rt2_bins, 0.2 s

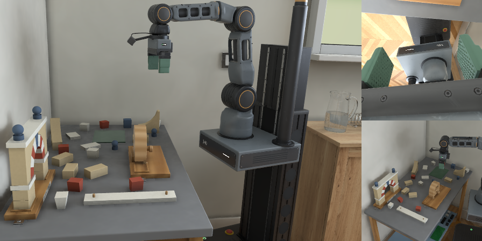R 431 6 374, 0 0 -100, 0 -100 0, 94. Base. Camera 907 1182 510, -43 -87 -25, -90 43 5

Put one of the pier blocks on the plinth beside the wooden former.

0 128 128 128 128 128 128 0 134 128 120
